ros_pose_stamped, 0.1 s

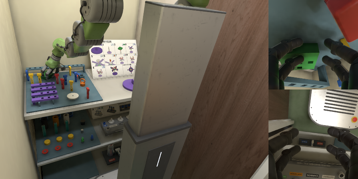R 215 -185 665, -21 0 -98, -17 99 3, 50, tips 18 -33 147, 18 33 147, -18 33 147, -18 -33 147. L 678 369 881, 20 37 -91, -70 71 13, 36, tips 18 26 147, 18 -26 146, -18 -25 146, -18 26 146. Base. Camera -535 404 1469, 74 -46 -49, -46 -88 13
right_pose: {position: {x: 0.2152, y: -0.1854, z: 0.6648}, orientation: {x: 0.086, y: -0.991, z: -0.008, w: 0.105}}
right_gripper: {position: 0.0499}
right_thumb: {thumb_x: 0.0181, thumb_y: -0.0327, thumb_z: 0.1467}
right_index: {index_x: 0.0184, index_y: 0.0332, index_z: 0.1467}
right_middle: {middle_x: -0.0184, middle_y: 0.0332, middle_z: 0.1466}
right_ring: {ring_x: -0.0184, ring_y: -0.0330, ring_z: 0.1468}
left_pose: {position: {x: 0.6783, y: 0.3694, z: 0.8814}, orientation: {x: -0.358, y: 0.909, z: 0.138, w: 0.165}}
left_gripper: {position: 0.0363}
left_thumb: {thumb_x: 0.0184, thumb_y: 0.0262, thumb_z: 0.1467}
left_index: {index_x: 0.0184, index_y: -0.0261, index_z: 0.1462}
left_middle: {middle_x: -0.0184, middle_y: -0.0253, middle_z: 0.1463}
left_ring: {ring_x: -0.0184, ring_y: 0.0256, ring_z: 0.1463}
base: {forward: 0.0000, left: 0.0000, turn_left: 0.000}

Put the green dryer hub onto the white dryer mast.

right_pose: {position: {x: 0.2150, y: -0.1855, z: 0.6649}, orientation: {x: 0.086, y: -0.991, z: -0.008, w: 0.104}}
right_gripper: {position: 0.0502}
right_index: {index_x: 0.0184, index_y: 0.0329, index_z: 0.1466}
right_middle: {middle_x: -0.0184, middle_y: 0.0330, middle_z: 0.1466}
right_ring: {ring_x: -0.0184, ring_y: -0.0339, ring_z: 0.1465}
left_pose: {position: {x: 0.6628, y: 0.3607, z: 0.8811}, orientation: {x: -0.352, y: 0.915, z: 0.139, w: 0.137}}
left_gripper: {position: 0.0367}
left_thumb: {thumb_x: 0.0184, thumb_y: 0.0271, thumb_z: 0.1465}
left_index: {index_x: 0.0184, index_y: -0.0268, index_z: 0.1461}
left_middle: {middle_x: -0.0184, middle_y: -0.0277, middle_z: 0.1471}
left_ring: {ring_x: -0.0184, ring_y: 0.0251, ring_z: 0.1464}
base: {forward: -0.0001, left: 0.0001, turn_left: 0.000}
